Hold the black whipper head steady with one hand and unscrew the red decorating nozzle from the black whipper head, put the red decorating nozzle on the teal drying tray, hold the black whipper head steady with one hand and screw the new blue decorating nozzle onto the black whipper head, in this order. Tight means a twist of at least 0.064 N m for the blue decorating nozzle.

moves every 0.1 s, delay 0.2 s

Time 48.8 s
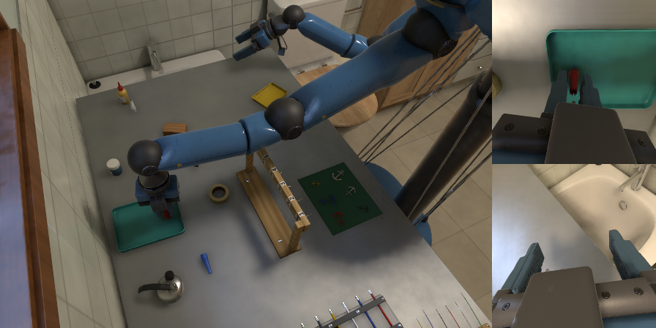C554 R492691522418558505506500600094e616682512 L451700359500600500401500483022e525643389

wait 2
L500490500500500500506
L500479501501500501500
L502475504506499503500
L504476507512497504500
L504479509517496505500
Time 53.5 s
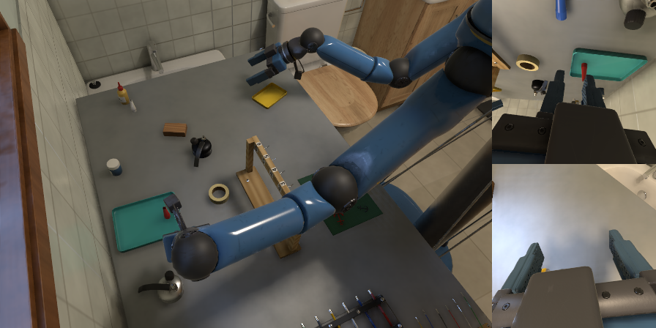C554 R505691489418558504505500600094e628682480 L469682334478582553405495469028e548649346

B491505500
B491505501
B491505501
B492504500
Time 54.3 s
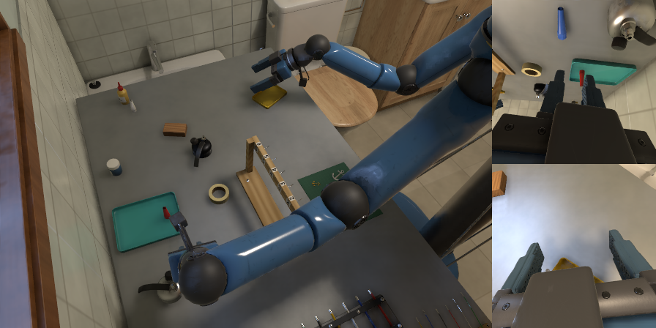C554 R508691480418558504504500600094e632682472 L473682325478582553405495468028e552649337

B494503500
B495503501
B496502501
B497502500
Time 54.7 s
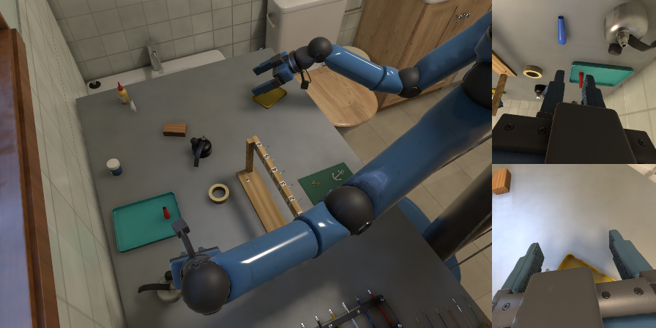C554 R509691477418558503504500600094e633682469 L475682322478582553405495468028e553649334

B497502500
hold
hold
hold
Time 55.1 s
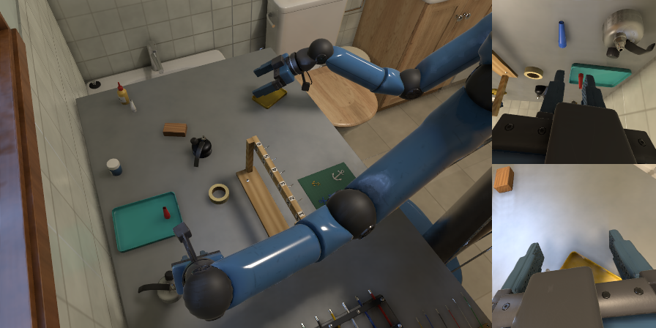C554 R510691475418558503504500600094e634682467 L475682320478582553405495468028e554649332

hold
hold
hold
hold
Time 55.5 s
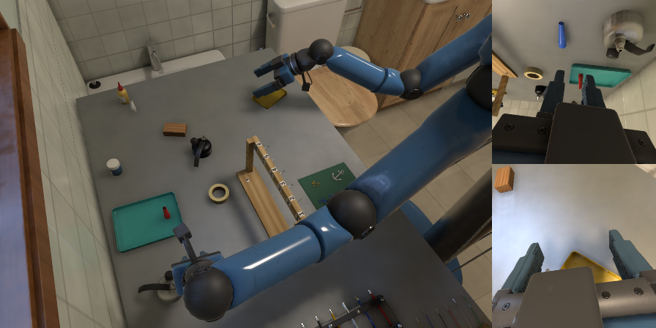C554 R510691475418558503504500600094e634682467 L475682320478582553405495468028e554649332

hold
hold
hold
hold
hold
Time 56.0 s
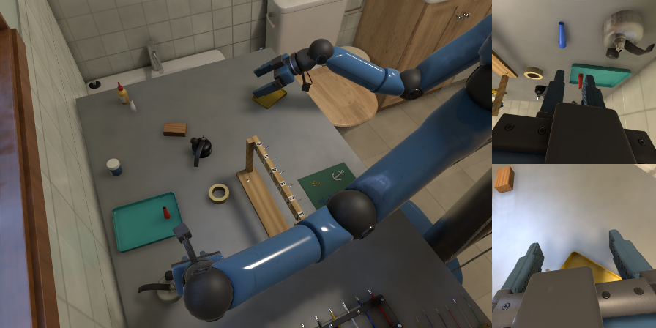C554 R510691475418558503504500600094e634682467 L475682320478582553405495468028e554649332

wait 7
L503505501504499501500
L505512501509498503500
L507517501512497504500
L508519501514496504500
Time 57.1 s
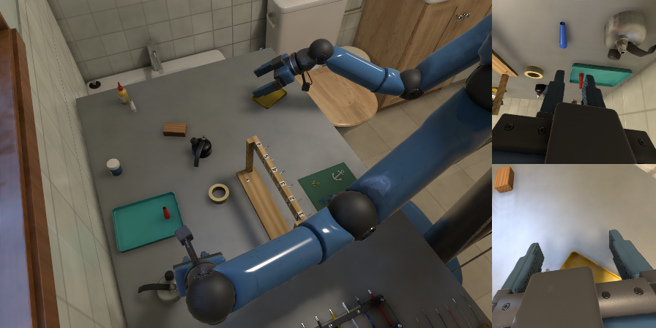C554 R510691475418558503504500600094e634682467 L476683321476579556406495467028e555650332

L510521502517496504500
L510522502517497505500
L507521503514497504500
L504519505511498503500
